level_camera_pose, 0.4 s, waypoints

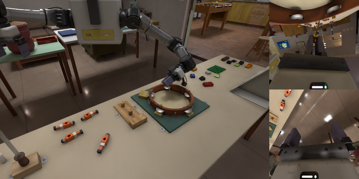R -507 222 581, 0 100 0, -100 0 1, 94. L 175 444 692, -74 50 -45, 28 -38 -88, 10. Base. Camera 574, 0 58 82, 100 0 0
R373556395500600500400500501094 L544611423426550455528462412010 B500500500

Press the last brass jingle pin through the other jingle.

L553611445415504448552494415000
